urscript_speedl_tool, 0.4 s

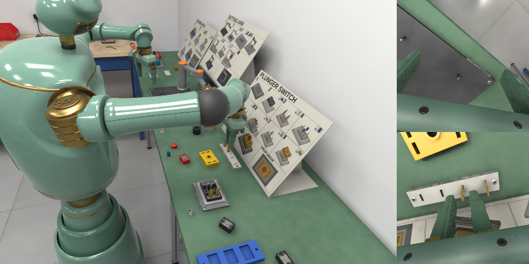R 142 579 800, -1 100 0, -28 0 96, 19. L -234 510 1227, 1 100 0, -69 1 73, 110. Base. Camera 1537, 2 56 83, 100 -4 0

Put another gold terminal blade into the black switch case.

speedl(in_tool([0.000, -0.001, 0.048, 0.00, 0.00, 0.00]), a=5) # right
rq_move(210) # right
speedl(in_tool([0.000, 0.000, 0.000, 0.00, 0.00, 0.00]), a=5) # left
rq_move(0) # left
set_base([0.000, 0.000, 0.000])
